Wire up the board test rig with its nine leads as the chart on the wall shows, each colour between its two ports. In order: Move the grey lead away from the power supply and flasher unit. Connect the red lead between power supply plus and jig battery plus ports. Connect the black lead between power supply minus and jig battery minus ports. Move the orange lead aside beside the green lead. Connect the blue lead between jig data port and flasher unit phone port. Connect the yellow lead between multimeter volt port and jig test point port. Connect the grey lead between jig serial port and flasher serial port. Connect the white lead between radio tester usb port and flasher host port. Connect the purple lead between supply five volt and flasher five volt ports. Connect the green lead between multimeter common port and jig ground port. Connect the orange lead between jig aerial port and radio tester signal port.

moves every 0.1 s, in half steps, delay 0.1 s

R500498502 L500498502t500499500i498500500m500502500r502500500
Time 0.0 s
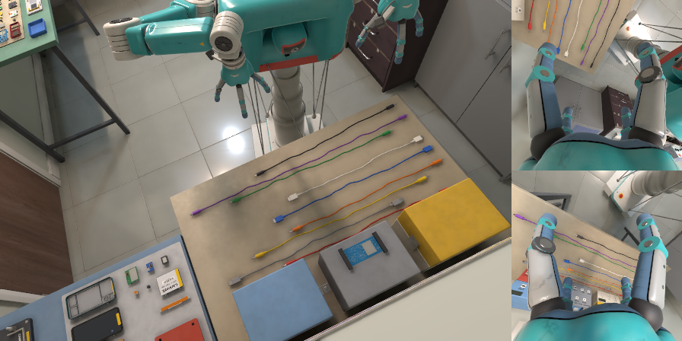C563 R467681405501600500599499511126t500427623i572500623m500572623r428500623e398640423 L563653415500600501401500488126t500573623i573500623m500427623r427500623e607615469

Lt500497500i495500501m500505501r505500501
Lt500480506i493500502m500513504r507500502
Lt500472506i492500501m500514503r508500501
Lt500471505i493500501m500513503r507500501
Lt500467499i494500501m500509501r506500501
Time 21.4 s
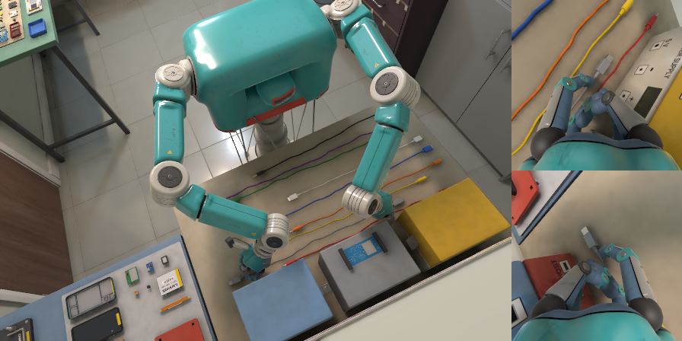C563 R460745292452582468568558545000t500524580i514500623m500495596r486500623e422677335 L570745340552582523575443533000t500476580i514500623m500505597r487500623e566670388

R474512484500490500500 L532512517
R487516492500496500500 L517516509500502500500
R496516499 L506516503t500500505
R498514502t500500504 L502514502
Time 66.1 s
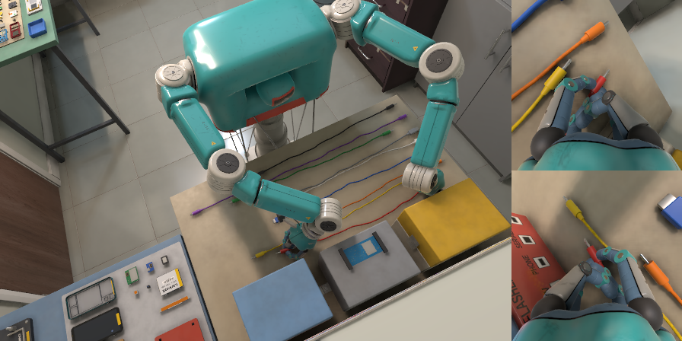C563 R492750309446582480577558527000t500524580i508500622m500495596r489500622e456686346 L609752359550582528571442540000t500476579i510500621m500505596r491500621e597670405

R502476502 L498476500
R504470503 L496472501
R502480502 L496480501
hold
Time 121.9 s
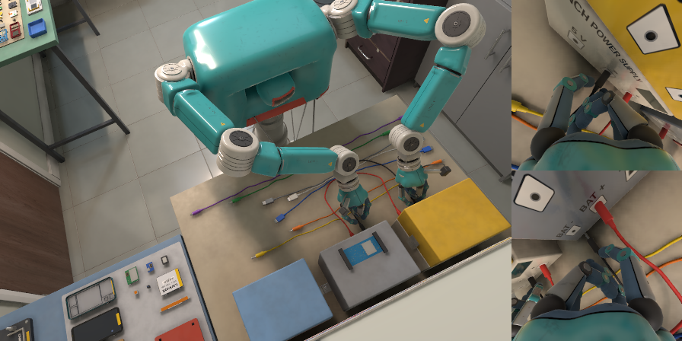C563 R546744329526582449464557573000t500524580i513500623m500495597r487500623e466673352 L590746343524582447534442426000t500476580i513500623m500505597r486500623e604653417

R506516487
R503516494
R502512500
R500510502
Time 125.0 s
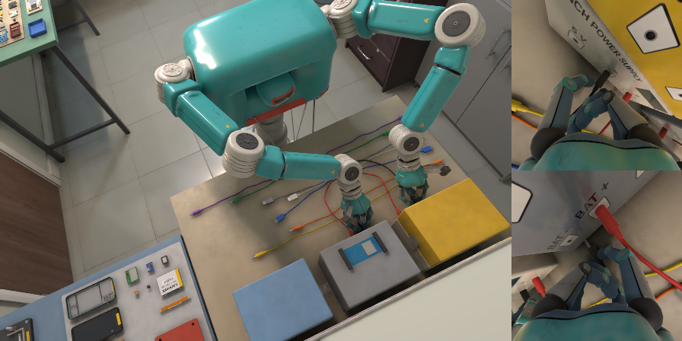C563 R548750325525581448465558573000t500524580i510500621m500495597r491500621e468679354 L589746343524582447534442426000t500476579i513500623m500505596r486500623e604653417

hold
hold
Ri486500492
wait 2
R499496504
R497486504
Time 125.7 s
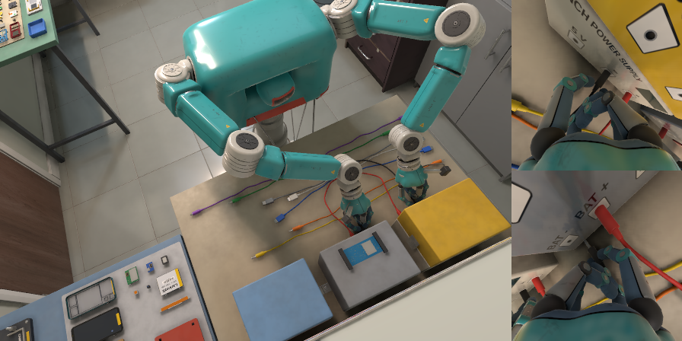C563 R548750325525581448465558573000t500524580i510500621m500495596r491500621e468679354 L589746343524582447534442426000t500476580i513500623m500505597r486500623e604653417

R497476504
R497472506
R499480504
R500492502
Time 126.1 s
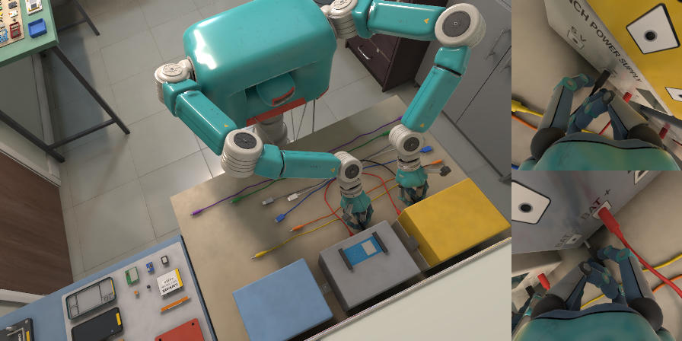C563 R548746325525582448465557574000t500524580i510500622m500495597r491500621e468676353 L589746343524582447534442426000t500476579i513500623m500505596r486500623e604653417

hold
hold
R500484514502502500500
R501474522504504503500
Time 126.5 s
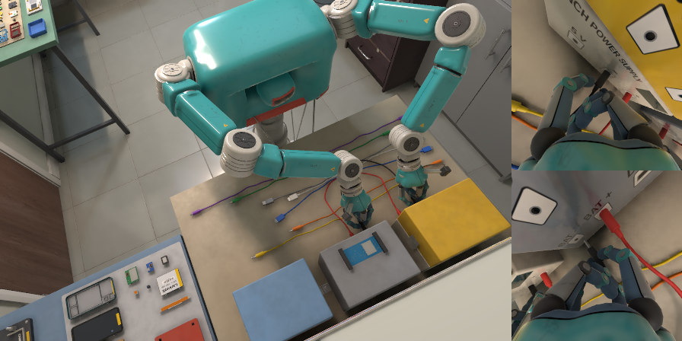C563 R548746326525582448465557574000t500524579i510500622m500495596r491500621e467676353 L590746343524582447534442426000t500476580i513500623m500505597r486500623e604653417

R499478518
hold
hold
hold
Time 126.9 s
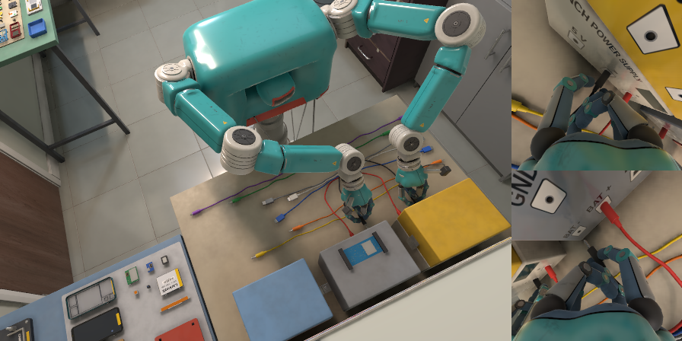C563 R548742329523583449465556575000t500524580i510500622m500495597r491500621e468673353 L590746343524582447534442426000t500476580i513500623m500505597r486500623e604653417

R503498496
R503500490
R506500489
R506500489
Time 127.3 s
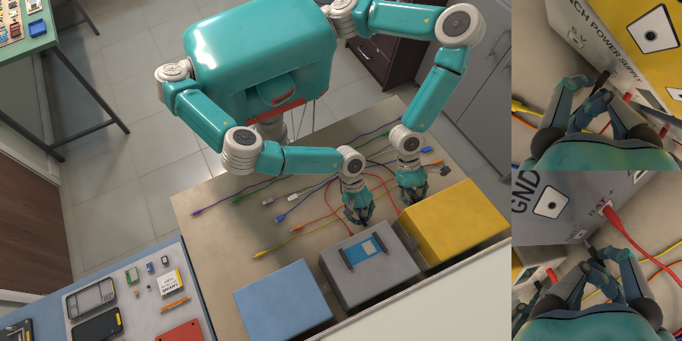C563 R549743327523583449465556575000t500524580i510500622m500495596r491500621e468674354 L590746343524582447534442426000t500476580i513500623m500505597r486500623e604653417

R503498490
R501498494
R501496496
R503496496
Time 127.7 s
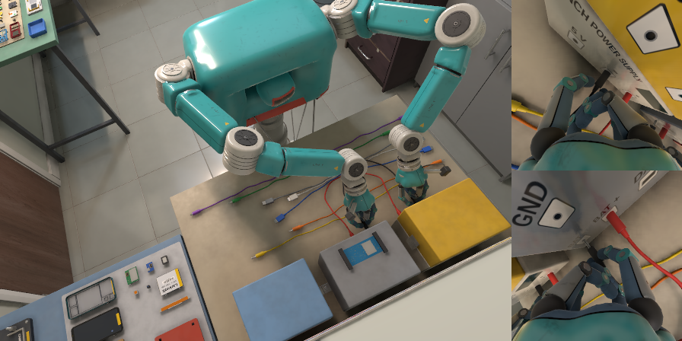C563 R550743325523583449465556576000t500524580i510500622m500495597r491500621e469675354 L589746343524582447534442426000t500476580i513500623m500505597r486500623e604653417

hold
hold
hold
R500498498
R503498494500502500500
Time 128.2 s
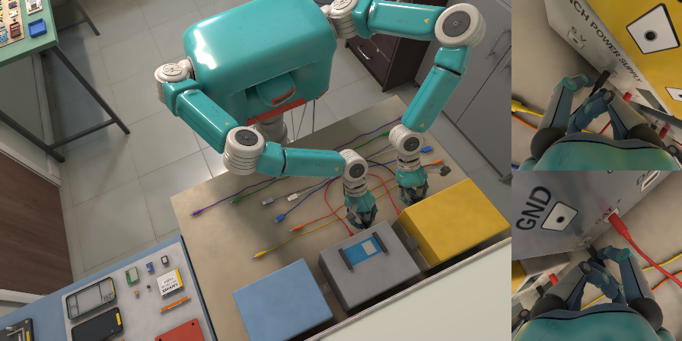C563 R550743324523583449465556575000t500524580i510500622m500495596r491500621e469676355 L589746343524582447534442426000t500476579i513500623m500505596r486500623e604653417

R503496494500504500500
R503496494500506500500
R501496494500498500500
R497496493498490500500
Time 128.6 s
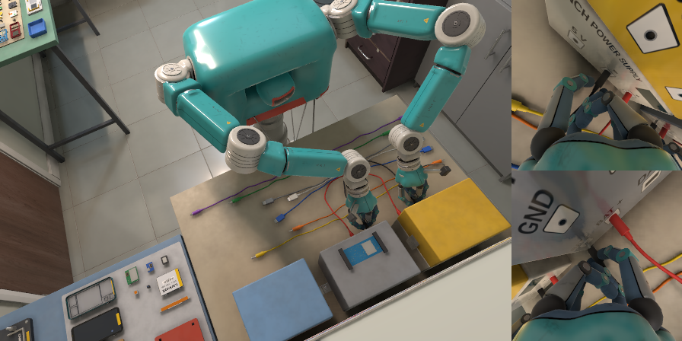C563 R551743324522583449467555577000t500524579i510500622m500495596r491500621e470676356 L589746343524582447534442426000t500476580i513500623m500505597r486500623e604653417

R499496494498498500500
R503498494500508500500
R503498496500502500500e507498505
R496496497500492500500
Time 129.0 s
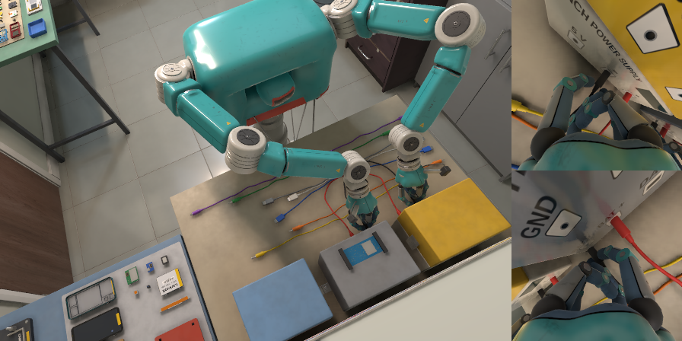C563 R551743323522583449467555576000t500524580i511500622m500495597r491500621e470677355 L590746343524582447534442426000t500476579i513500623m500505596r486500623e604653417

R496496497500496498500
R502498500500506500500
hold
R500496502498500500500
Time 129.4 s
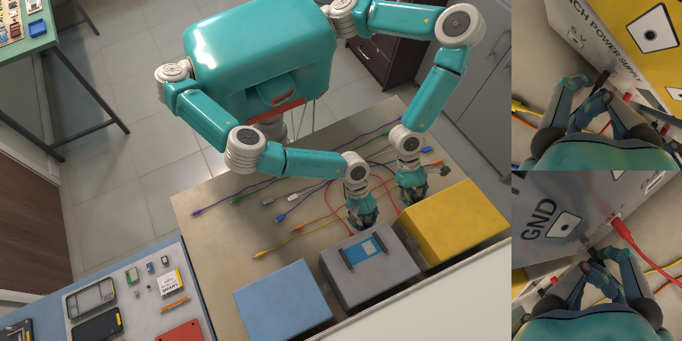C563 R551743323522583450466555576000t500524579i510500622m500495596r491500621e470676355 L590746343524582447534442426000t500476580i513500623m500505597r486500623e604653417

hold
hold
hold
hold
Ri501500499r499500499
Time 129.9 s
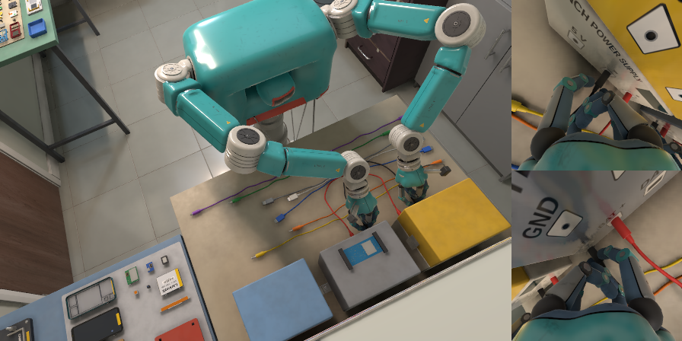C563 R551743323523583449466556576000t500524580i510500622m500495597r491500621e470676355 L589746343524582447534442426000t500476580i513500623m500505596r486500623e604653417

Ri507500500r493500500
Ri507500499
Ri507500499r493500499
Ri505500501r494500501
Ri501500502r497500502
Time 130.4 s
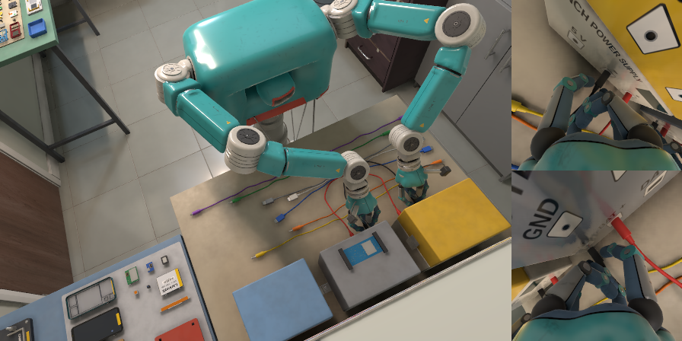C563 R551743323523583449466556576000t500524580i516500621m500495596r485500621e470676355 L590746343524582447534442426000t500476580i513500623m500505597r486500623e604653417

Ri499500502r500500502
hold
Rr502500501
hold
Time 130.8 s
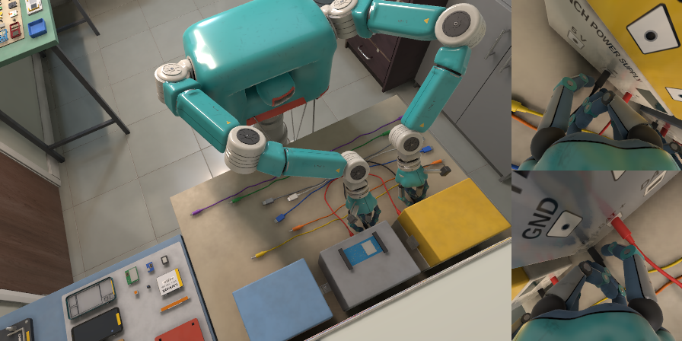C563 R551743323523583449466556576000t500524580i517500623m500495597r483500623e470676355 L590746343524582447534442426000t500476580i513500623m500505597r486500623e604653417

hold
R497498506
R495498509
R494498513498502502500
R494498513
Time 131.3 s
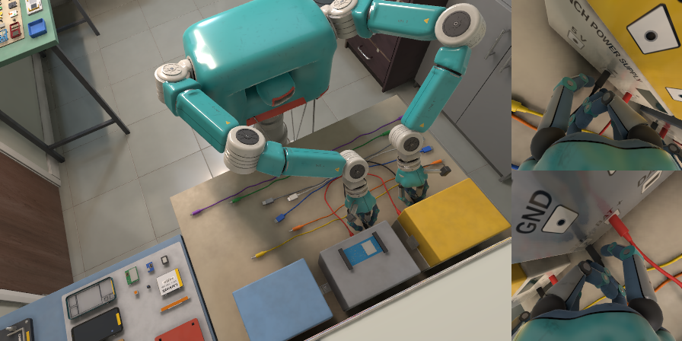C563 R550743324523583449466556576000t500524580i517500623m500495596r484500623e470675355 L590746343524582447534442426000t500476580i513500623m500505597r486500623e604653417

R496498512
R497498508500502500500
hold
R499496504
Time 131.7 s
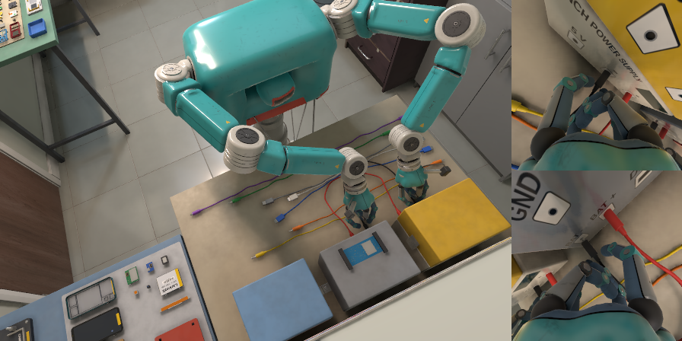C563 R549743326521583448467556576000t500524580i517500623m500495597r484500623e470675355 L589746343524582447534442426000t500476580i513500623m500505597r486500623e604653417

hold
hold
Ri493500500r507500500
hold
Ri493500500r508500499
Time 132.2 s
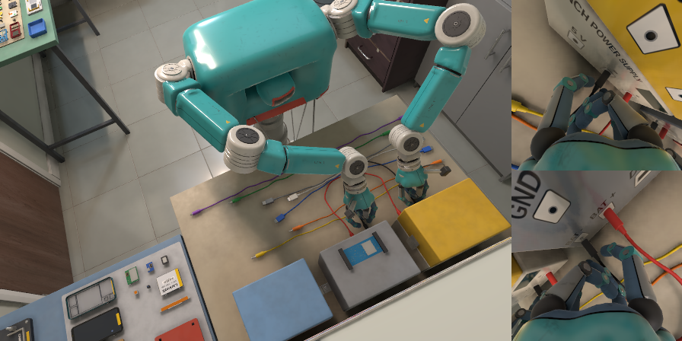C563 R549743326521583448467556576000t500524580i515500623m500495596r486500624e470675355 L590746343524582447534442426000t500476579i513500623m500505596r486500623e604653417

Ri492500499r508500498
hold
Ri495500499
Ri491500498r507500498
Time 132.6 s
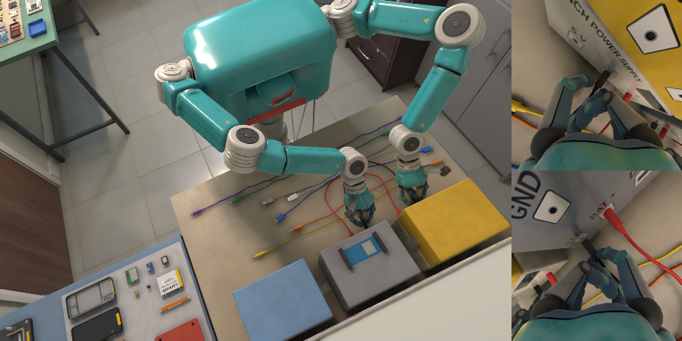C563 R549743326521583448467556576000t500524579i509500623m500495596r492500623e470675355 L590746343524582447534442426000t500476580i513500623m500505597r486500623e604653417

Ri490500497r509500497
Ri489500495r511500495
Ri486500492r514500493
Rr515500491
hold
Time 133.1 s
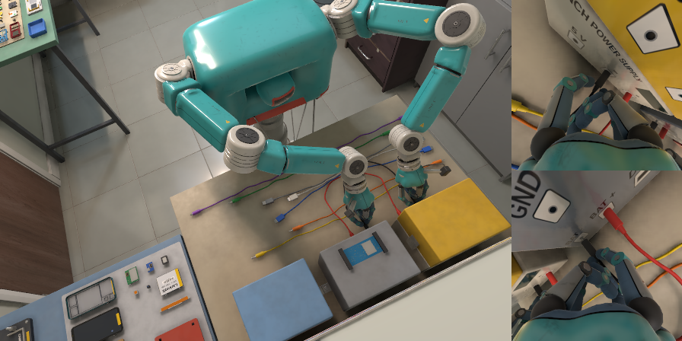C563 R549743326521583448467556576000t500524580i508500624m500495597r492500624e470675355 L589746343524582447534442426000t500476579i513500623m500505596r486500623e604653417

hold
R500496498
R503496496
R503496492
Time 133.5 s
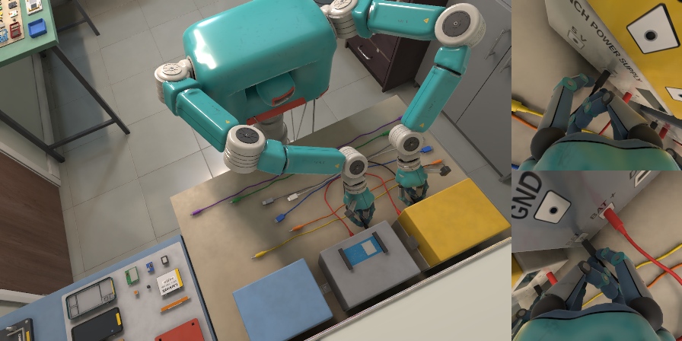C563 R549743326521583448467556576000t500524579i508500624m500495596r493500624e470675355 L589746343524582447534442426000t500476580i513500623m500505597r486500623e604653417

R504496486498500500500
R505496483i496500497r502500498
R505496481r504500497
R507496481i494500496
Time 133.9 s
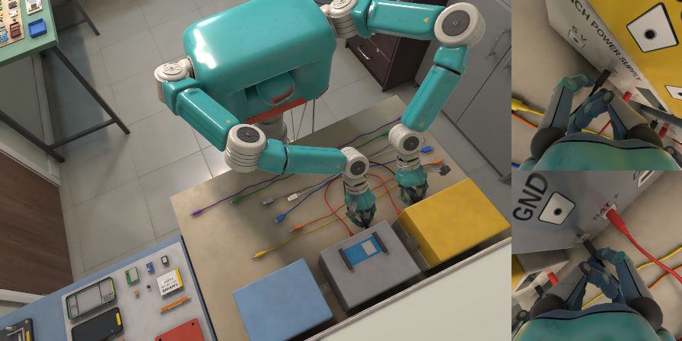C563 R550743326521583448466556576000t500524580i508500624m500495597r492500623e470675356 L589745343524581447534442426000t500476580i513500623m500505597r486500623e604653417

R507498483i492500495r507500495
R505500481i488500493r509500494
R503500478i486500493r510500494
R501498478
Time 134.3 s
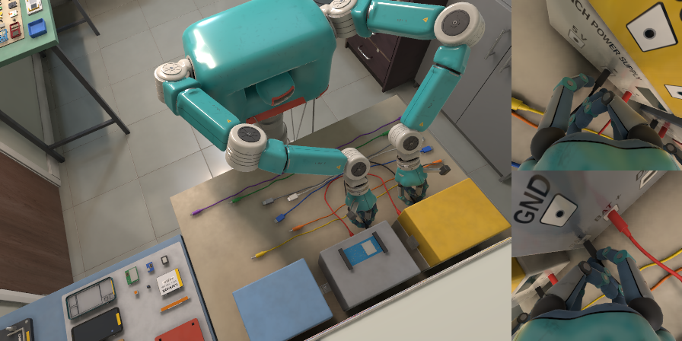C563 R550743325521583448466556576000t500524580i508500622m500495596r493500622e471676356 L589745343524581447534442426000t500476580i513500623m500505597r486500623e604653417

R501496478
R503496480
R504498488
Ri495500499r504500500
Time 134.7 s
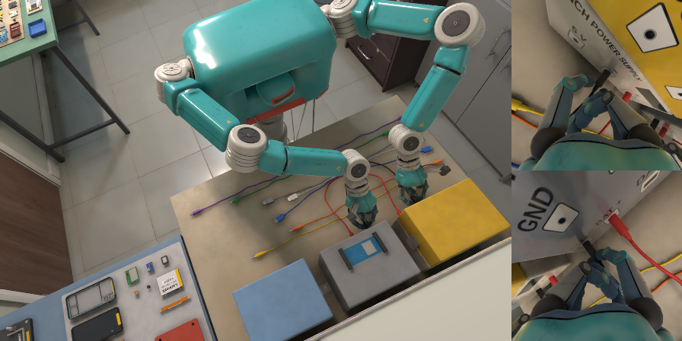C563 R550743324521583448466556576000t500524580i508500623m500495597r492500622e471676356 L589745343524581447534442426000t500476580i513500623m500505597r486500623e604653417

Ri493500498r507500499
Ri491500498
R504498486i490500497r508500499
Ri488500495r510500496
Ri485500492r511500494
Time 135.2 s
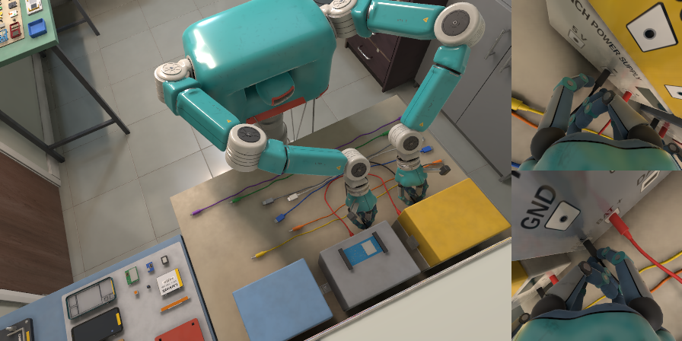C563 R550742324521583448466556576000t500524580i509500625m500495597r493500624e471676356 L589745343524581447534442426000t500476579i513500623m500505596r486500623e604653417

R501500490
R499500494
R500498498
R500498500
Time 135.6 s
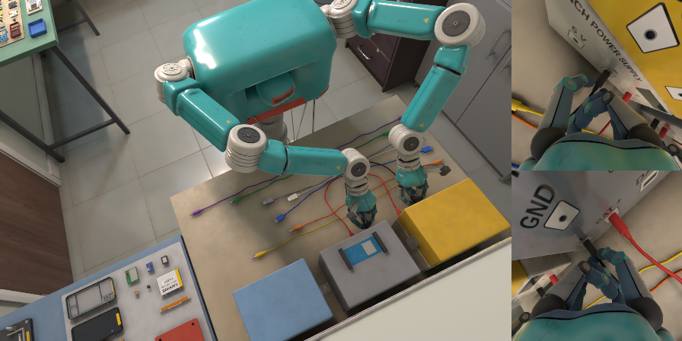C563 R550742325521583448467556576000t500524579i508500624m500495596r493500624e471676356 L589746343524582447534442426000t500476580i513500623m500505597r486500623e604653417

hold
R500498500
hold
Ri487500493r502500498
Ri504500500r493500500
Ri507500500r493500500
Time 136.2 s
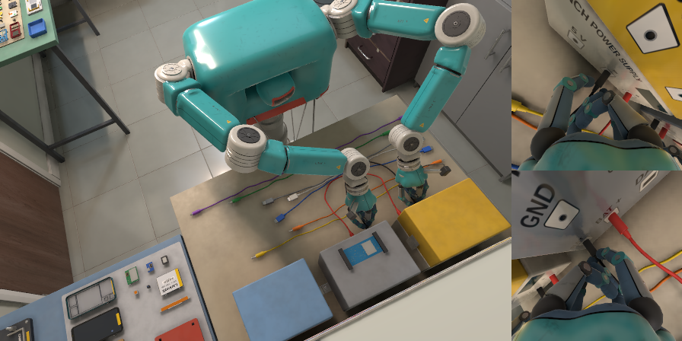C563 R550742325521582448467557575000t500524580i508500624m500495597r492500624e471675356 L589746343524582447534442426000t500476579i513500623m500505596r486500623e604653417

Rr493500500
Ri508500501
R498498502i503500500r499500500
Ri499500500r501500500
